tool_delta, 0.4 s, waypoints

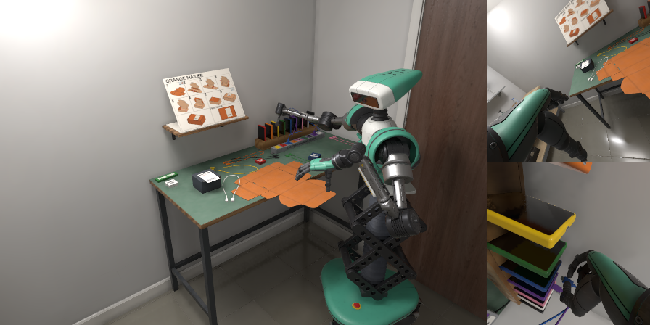R 283 724 2358, 74 38 56, -62 6 78, 1, tips 19 35 107, 21 58 107, 7 45 62, -11 43 56, -22 42 51. L 244 639 1183, -23 96 14, 82 27 -51, 96, tips 15 12 123, 21 -106 124, 4 -106 125, -13 -107 122, -28 -104 102. Base. Camera 1763, -2 42 91, 100 4 0

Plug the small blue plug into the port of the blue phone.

R497500499500500500499t501506496i498496498m500500500r500500500l500500500 L500500500 B500500500
